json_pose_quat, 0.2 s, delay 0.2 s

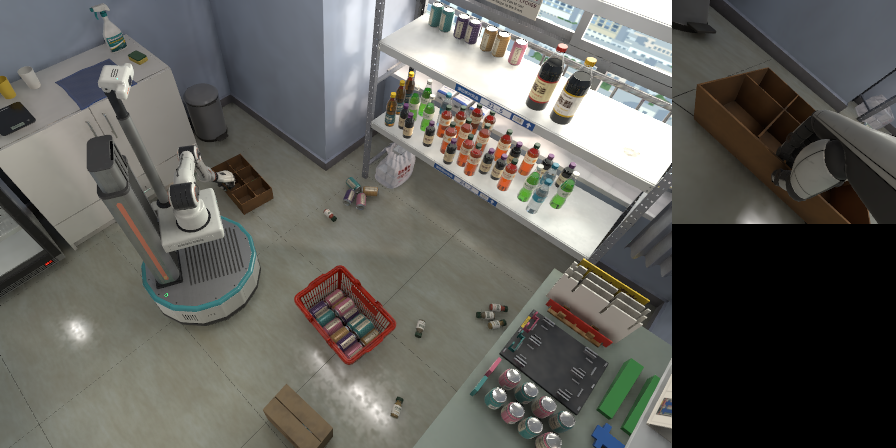R 243 627 90, 0 -1 -100, 88 48 0, 0, tips 22 52 176, 33 74 178, 7 70 177, -14 61 79, -31 60 72. Base. Camera 305 -1446 2333, 20 56 -81, 95 -33 1
{"arm": {"position": [0.243, 0.627, 0.090], "rotation": [0.002, 0.512, 0.859, -0.002], "gripper": 0.000, "thumb": [0.022, 0.052, 0.176], "index": [0.033, 0.074, 0.178], "middle": [0.007, 0.070, 0.177], "ring": [-0.014, 0.061, 0.079], "little": [-0.031, 0.060, 0.072]}, "base": [0.000, 0.000, 0.000]}

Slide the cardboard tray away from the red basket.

{"arm": {"rotation": [0.002, 0.511, 0.860, -0.003], "gripper": 0.010, "thumb": [0.022, 0.045, 0.176], "index": [0.032, 0.082, 0.178], "middle": [0.010, 0.079, 0.177], "ring": [-0.014, 0.060, 0.081], "little": [-0.031, 0.059, 0.074]}, "base": [0.000, 0.000, -0.001]}
